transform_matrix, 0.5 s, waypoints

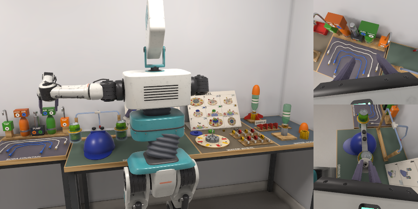R 347 120 224, 16 49 -86, 95 -31 0, 20. L 548 626 236, 39 17 -91, 40 -92 0, 84. Base. Camera -1192 276 693, 94 -21 -26, -22 -97 -1
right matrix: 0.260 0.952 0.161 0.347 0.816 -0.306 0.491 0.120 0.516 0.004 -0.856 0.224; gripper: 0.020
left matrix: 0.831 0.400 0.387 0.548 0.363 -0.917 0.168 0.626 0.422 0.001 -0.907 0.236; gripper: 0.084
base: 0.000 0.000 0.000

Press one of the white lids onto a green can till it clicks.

right matrix: 0.259 0.952 0.162 0.362 0.816 -0.306 0.490 0.164 0.516 0.005 -0.856 0.212; gripper: 0.000
left matrix: 0.826 0.407 0.390 0.549 0.367 -0.914 0.175 0.626 0.428 -0.002 -0.904 0.235
